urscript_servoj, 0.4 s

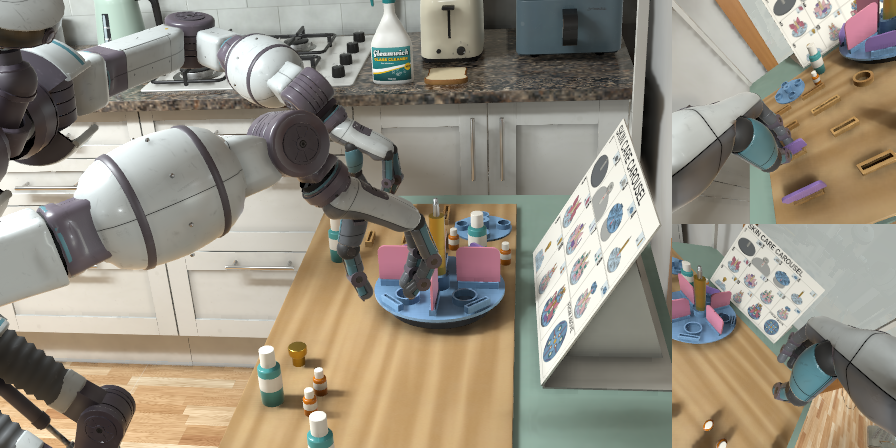R joints 134 61 -91 102 -99 64 -153, 802 -293 213, -1 0 -100, 95 30 -1, 38, tips 21 29 153, 34 87 155, 9 87 155. L joints 119 76 -92 122 52 -58 57, 698 352 55, 6 0 -100, -100 2 -6, 0, tips 22 -47 153, 34 -67 155, 9 -67 154. Torso joints 328. Base. Camera 963 -1377 821, -18 89 -42, 98 16 -8
servoj([2.3453, 1.0640, -1.5899, 1.7851, -1.7259, 1.1114, -2.6742]) # right
rq_move(174) # right
set_thumb([0.021, 0.029, 0.153]) # right
set_index([0.034, 0.087, 0.155]) # right
set_middle([0.009, 0.087, 0.155]) # right
servoj([2.0709, 1.3273, -1.6136, 2.1293, 0.9048, -1.0142, 0.9862]) # left
rq_move(255) # left
set_thumb([0.022, -0.047, 0.153]) # left
set_index([0.034, -0.067, 0.155]) # left
set_middle([0.009, -0.067, 0.154]) # left
set_torso([0.328])
set_base([0.000, 0.000, 0.0000])

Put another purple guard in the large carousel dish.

set_thumb([0.022, 0.029, 0.153]) # right
set_index([0.034, 0.086, 0.155]) # right
servoj([2.1276, 1.3291, -1.6245, 2.1330, 0.9555, -1.0431, 0.9625]) # left
rq_move(254) # left
set_thumb([0.022, -0.057, 0.150]) # left
set_index([0.033, -0.062, 0.153]) # left
set_middle([0.009, -0.062, 0.152]) # left
set_base([0.000, 0.000, -0.0001])
